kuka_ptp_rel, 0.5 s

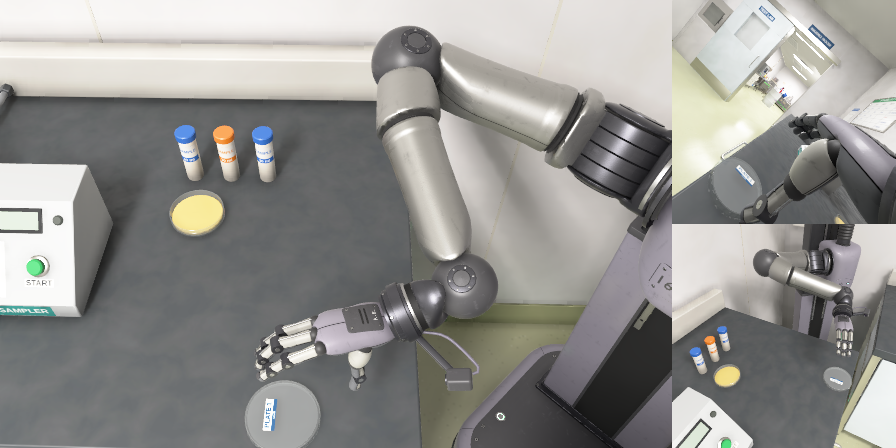R joints 125 64 49 132 25 84 -67, 518 -237 97, 51 -19 -84, 69 -49 53, 81, tips 13 -20 98, 18 99 99, 3 99 100, -11 100 96. Torso joints 683. Camera 703 14 747, -43 -47 -77, -73 68 -1

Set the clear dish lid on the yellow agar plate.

PTP_REL {A1 -1.10, A2 -3.04, A3 -1.07, A4 -1.30, A5 0.17, A6 2.05, A7 -0.76}
